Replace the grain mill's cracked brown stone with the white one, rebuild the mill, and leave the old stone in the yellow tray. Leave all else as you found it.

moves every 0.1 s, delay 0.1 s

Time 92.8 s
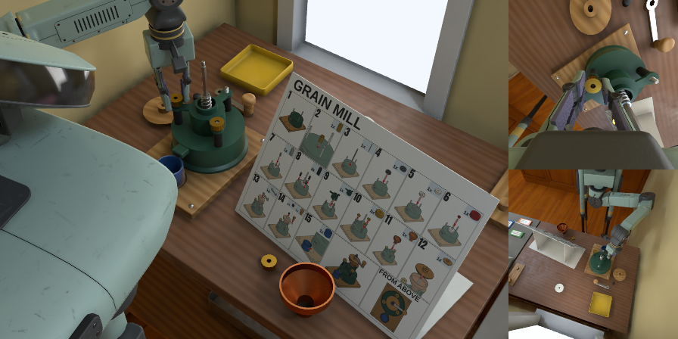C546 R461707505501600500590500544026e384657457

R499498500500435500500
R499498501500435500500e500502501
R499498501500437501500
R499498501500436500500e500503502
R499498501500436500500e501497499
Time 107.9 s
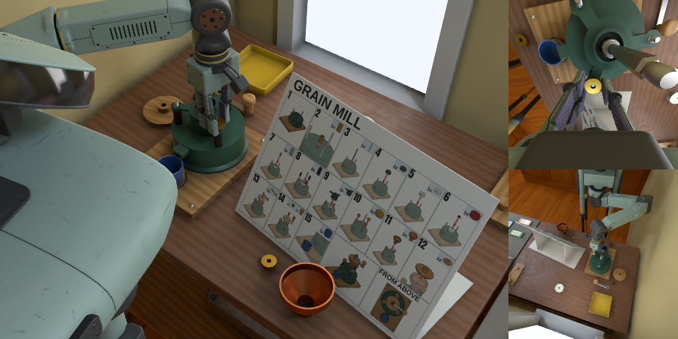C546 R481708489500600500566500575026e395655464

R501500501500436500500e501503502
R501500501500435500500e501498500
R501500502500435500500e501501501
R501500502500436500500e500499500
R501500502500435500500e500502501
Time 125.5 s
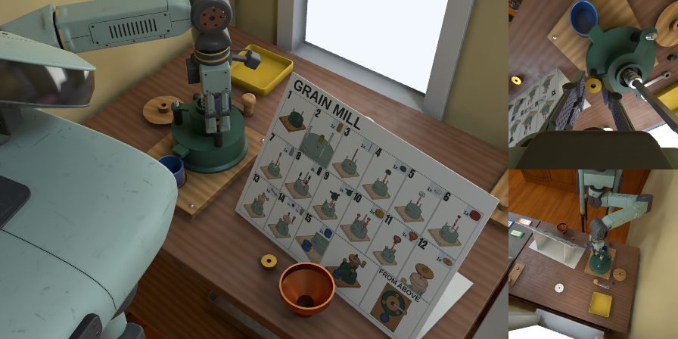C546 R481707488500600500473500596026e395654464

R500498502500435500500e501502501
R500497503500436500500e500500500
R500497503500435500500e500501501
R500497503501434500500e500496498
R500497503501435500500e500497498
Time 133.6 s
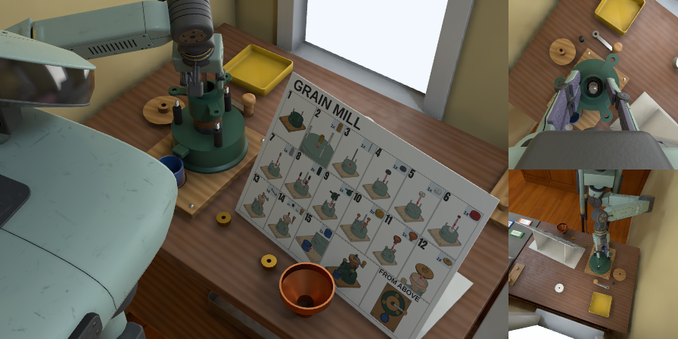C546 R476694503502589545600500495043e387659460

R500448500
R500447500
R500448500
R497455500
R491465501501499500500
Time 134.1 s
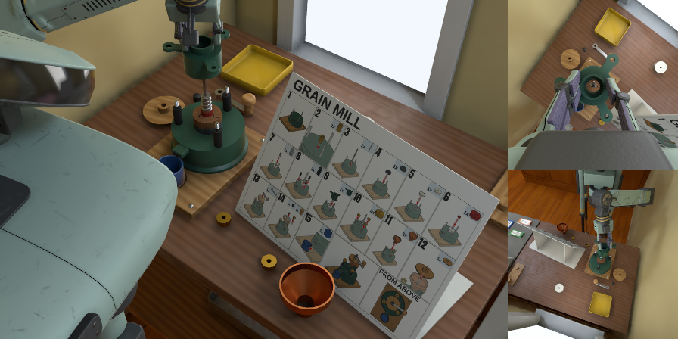C546 R476668503502589545600500495043e392647458

R478484502501498500500
R466502503500497499500
R456518503500496500500
R452526503500495500500e465528483
R452532502500495500500e463524474
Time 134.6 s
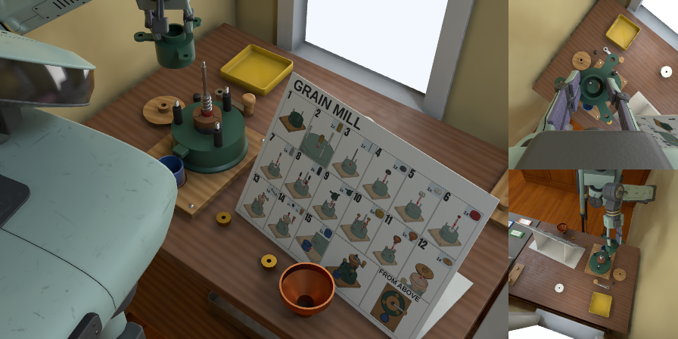C546 R461666504500589546600500500043e384648452

R454536503500495500500e465517467
R458539502500496501500e468519469
R461544502499496501500
R468548501499497500500
R473551501500497500500
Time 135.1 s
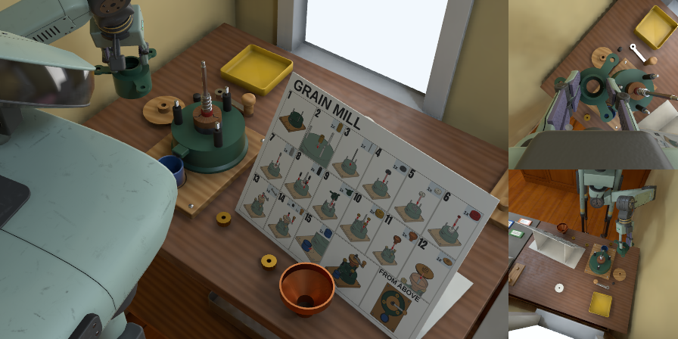C546 R439686505497589545600500507043e367661439

R479553500500498500500
R484554501
R490554500500499500500
R493551500500499500500
R497541499
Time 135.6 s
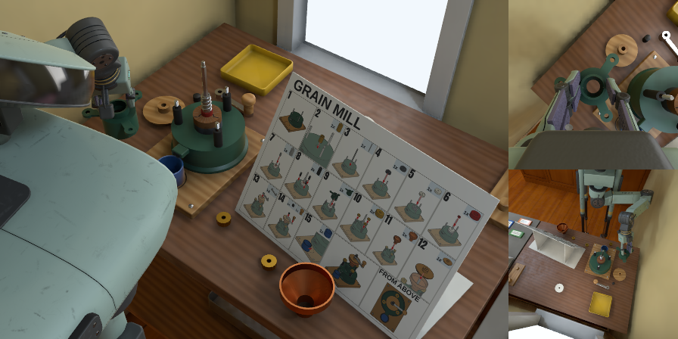C546 R430714506495589545599500510043e359677430

R499528499
R500517499
R500512500
R500506500
R500503500500500500515
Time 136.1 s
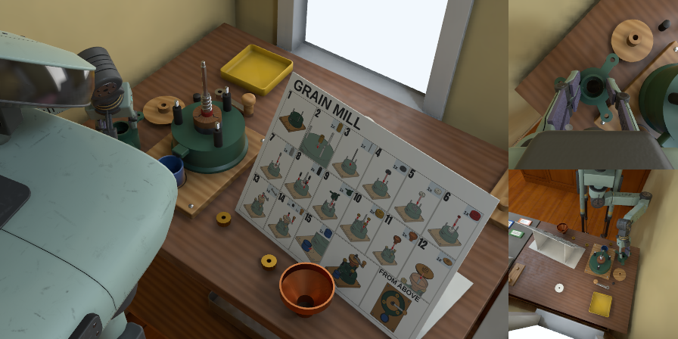C546 R430726506495589545599500511043e358685429

hold
hold
hold
hold
hold
hold
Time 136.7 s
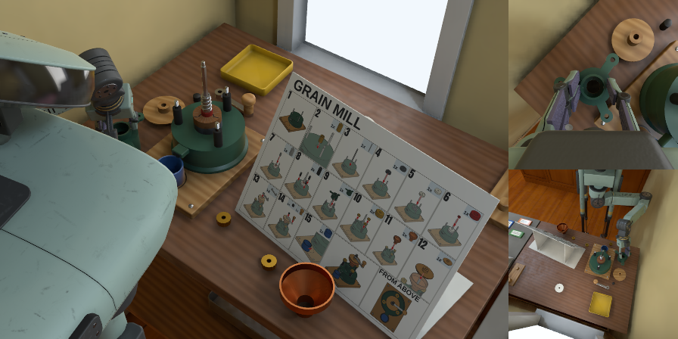C546 R429727506495589545599500511049e358685429

hold
hold
hold
R500493500
R500486500500500500476e501497502
R502475498
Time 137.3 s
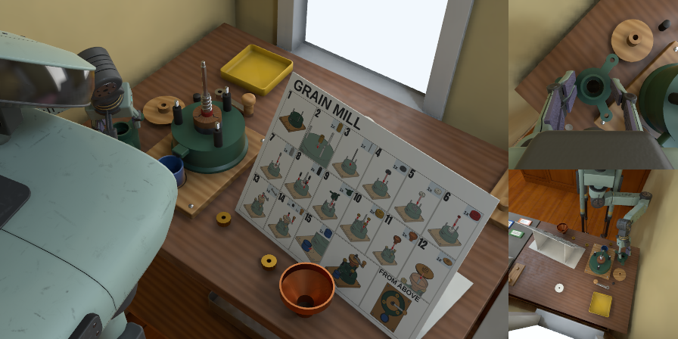C546 R429725506495589545599500511059e358685429

R506468495499501500500
R516462487497502500500
R525461479495502500500
R531462475495503500500
R534462475494503499500
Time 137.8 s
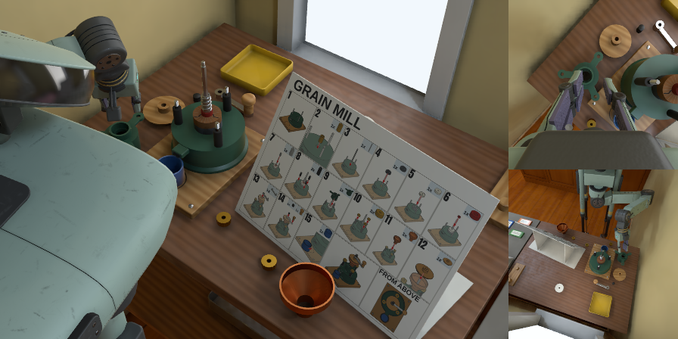C546 R437708499497591542600500508035e360675433

R536462479493503499500
R538460486493504500500
R540460494493504500500
R539461503494504500500
R539460512494504499500
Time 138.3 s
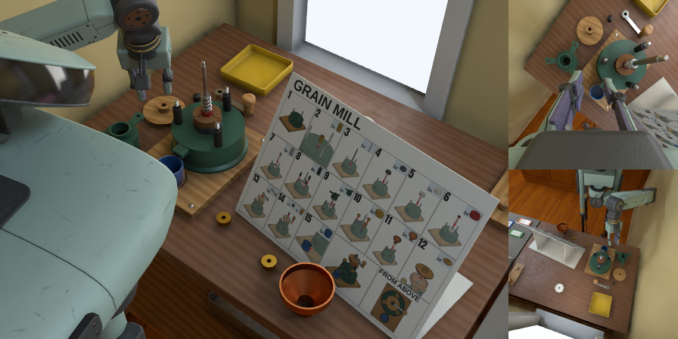C546 R455688492499595532600500502035e372659445

R538463518494504500500
R534475520494503500500
R531490520495502500500
R524512516497502500500
R516532512
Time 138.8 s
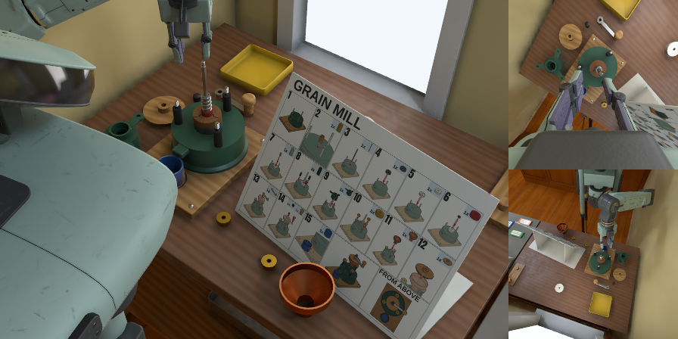C546 R473675501501598521600500496035e392648458

R507548506500501499500
R502553502500500499500
R500547500
R500537500
R499524500
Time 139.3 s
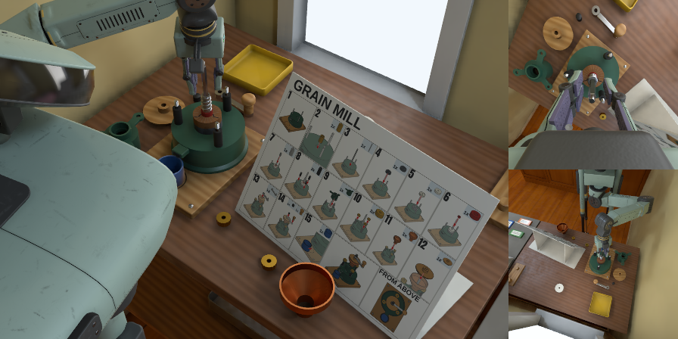C546 R476698503501598520600500495035e392657463

R499517499
R500509500
hold
hold
R500499499500500500480
hold
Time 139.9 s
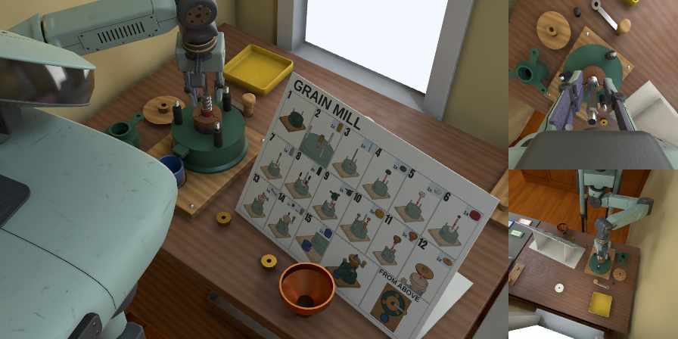C546 R476704503501598521600500495035e390661464

R500500500
hold
hold
hold
hold
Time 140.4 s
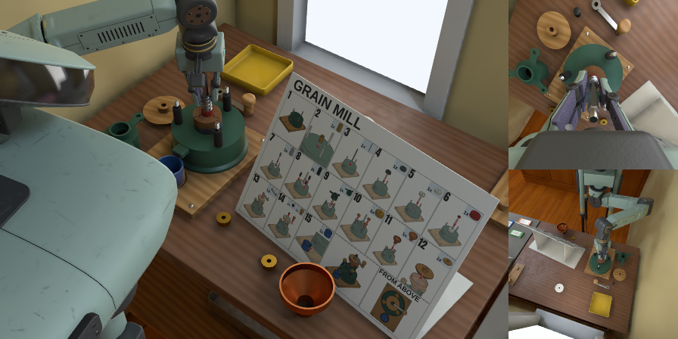C546 R476704503501598521600500496019e390661464

R500500500500500500495
hold
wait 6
R500495500
R500488500
R500480500
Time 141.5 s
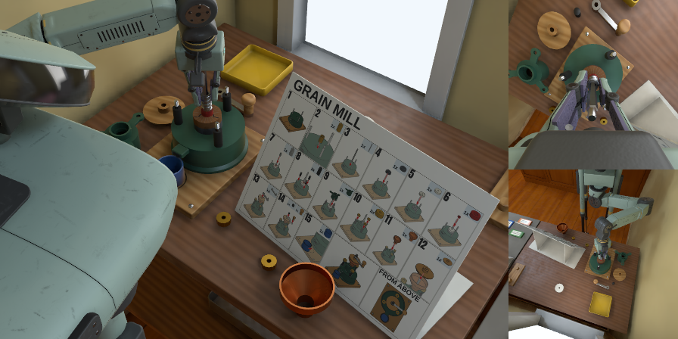C546 R476702503501598521600500495019e391660464

R500474500
R500467500
R500462500
R500459500
R500460500
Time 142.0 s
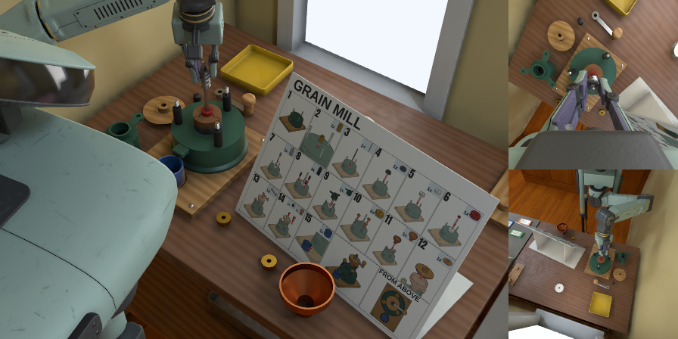C546 R476687503501598521600500495019e393654462

R500459500
R500461500
R500467500
R500477500
R500488501
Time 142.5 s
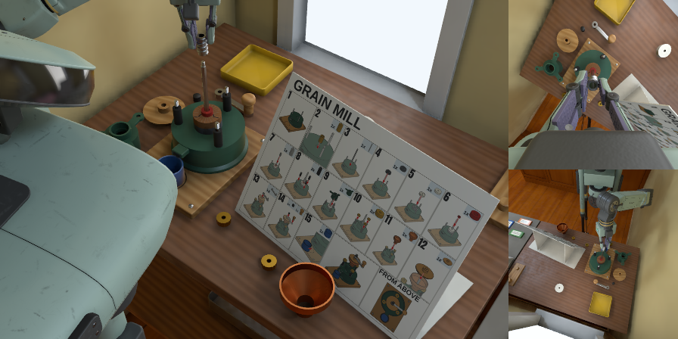C546 R476668503501598521600500495019e398645461

R500495500
hold
hold
hold
R497506506500498500500
R493513512500495500500
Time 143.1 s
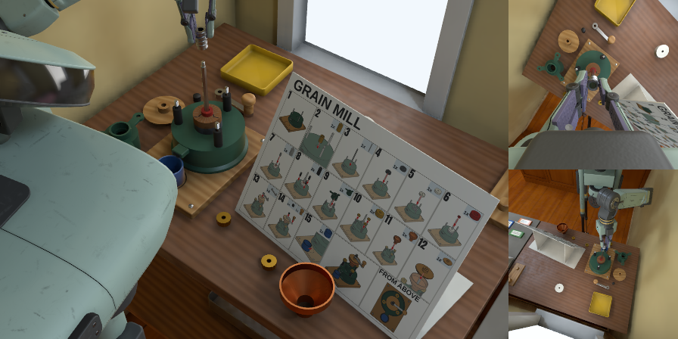C546 R476665503501598521600500496019e399643460

R486524522500490500500
R481532530500487500500
R478538535500485500500
R478539536500484500500
R477540536501483500500
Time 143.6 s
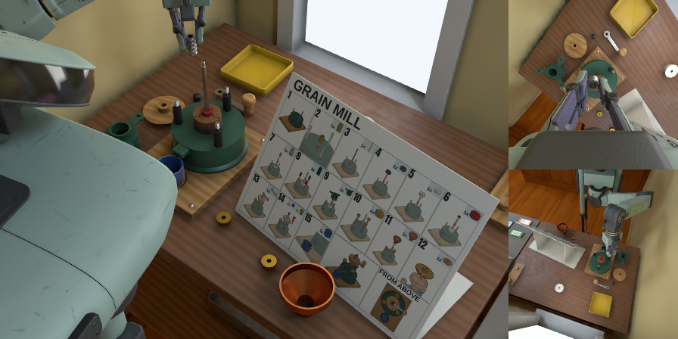C546 R469678514498598520599500513019e395649462

R477540536501484500500
R477540536501484500500
R478539536501484500500
R477540537501483500500
R477540537501484500500
